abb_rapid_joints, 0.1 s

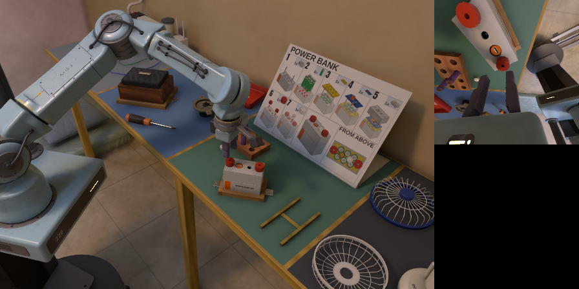R joints -61 61 -75 92 34 91 147, 572 200 131, 0 0 -100, -30 -95 0, 31. Torso joints 500. Base. Camera 706 -486 725, -18 76 -63, 97 23 0
MoveAbsJ [-61.2,60.6,-75.4,92.2,33.5,90.9,147.3], vmax, fine, tool0;
g_MoveTo 30.5;
Set_torso [500.3];
Set_base [0.0,0.0,0.0];

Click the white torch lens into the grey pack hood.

MoveAbsJ [-63.3,57.9,-71.7,90.3,30.8,88.7,138.3], vmax, fine, tool0;
g_MoveTo 28.2;
Set_base [0.0,-0.1,0.0];
